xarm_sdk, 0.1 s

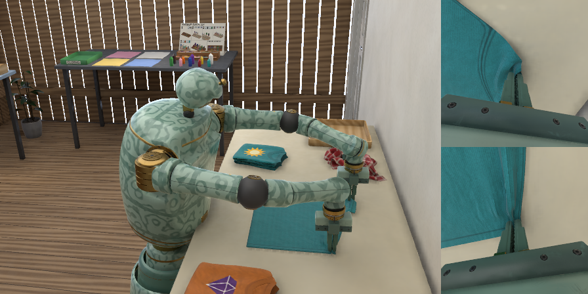R 625 -50 16, 3 1 -100, 98 20 3, 3. L 650 275 27, 2 2 -100, 98 19 2, 3. Base. Camera 745 -1338 919, -33 86 -40, 94 35 -3
right.set_servo_cartesian([624.9, -50.1, 16.4, 178.4, 0.0, 101.4])
right.set_gripper_position(26)
left.set_servo_cartesian([649.7, 275.3, 27.0, 178.8, -0.9, 101.0])
left.set_gripper_position(24)
base.move(0.0, 0.0, 0.0)

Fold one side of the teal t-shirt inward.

right.set_servo_cartesian([622.8, -51.2, 25.1, 175.5, 0.1, 101.4])
right.set_gripper_position(1)
left.set_servo_cartesian([638.6, 273.2, 54.1, 176.4, -2.4, 100.5])
left.set_gripper_position(3)
